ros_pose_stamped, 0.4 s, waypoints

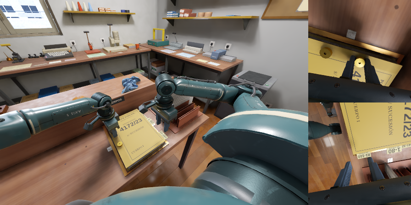R 337 -260 130, 0 0 -100, 100 5 0, 40. L 495 -69 47, 0 0 -100, 99 10 0, 24. Base. Head -35 38. Camera 100 -49 510, 65 -45 -62, -57 -82 0
right_pose: {position: {x: 0.3367, y: -0.2598, z: 0.1301}, orientation: {x: -0.690, y: -0.724, z: 0.003, w: 0.000}}
right_gripper: {position: 0.0402}
left_pose: {position: {x: 0.4948, y: -0.0686, z: 0.0468}, orientation: {x: 0.670, y: 0.743, z: 0.000, w: 0.001}}
left_gripper: {position: 0.0237}
base: {forward: 0.0000, left: 0.0000, turn_left: 0.000}
head: {pan: -0.609, tilt: 0.665}

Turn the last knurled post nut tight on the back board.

right_pose: {position: {x: 0.3368, y: -0.2596, z: 0.1304}, orientation: {x: -0.690, y: -0.724, z: 0.003, w: 0.000}}
left_pose: {position: {x: 0.4951, y: -0.0684, z: 0.0468}, orientation: {x: 0.711, y: 0.704, z: 0.000, w: 0.001}}
left_gripper: {position: 0.0000}
base: {forward: 0.0001, left: 0.0000, turn_left: 0.000}
